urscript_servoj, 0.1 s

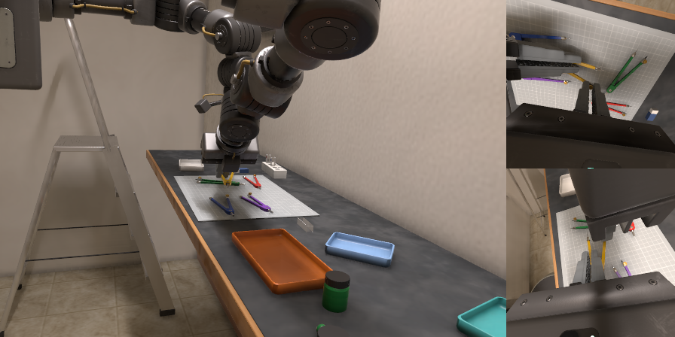R joints 82 30 -115 111 -15 -15 -100, 487 -8 60, 21 71 -67, 96 -27 0, 5. L joints 94 1 -110 81 -71 7 159, 531 24 69, 0 0 -100, 22 98 0, 7. Torso joints 746. Base. Camera 105 -786 257, 50 84 -21, 87 -50 6
servoj([1.4298, 0.5192, -2.0102, 1.9425, -0.2568, -0.2645, -1.7371]) # right
rq_move(244) # right
servoj([1.6352, 0.0089, -1.9158, 1.4159, -1.2346, 0.1161, 2.7672]) # left
rq_move(238) # left
set_torso([0.746])
set_base([0.000, 0.000, 0.0000])

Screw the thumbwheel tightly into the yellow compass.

rq_move(255) # right
servoj([1.6348, 0.0088, -1.9160, 1.4152, -1.2347, 0.1161, 2.7661]) # left
rq_move(255) # left
set_base([0.000, 0.000, -0.0005])
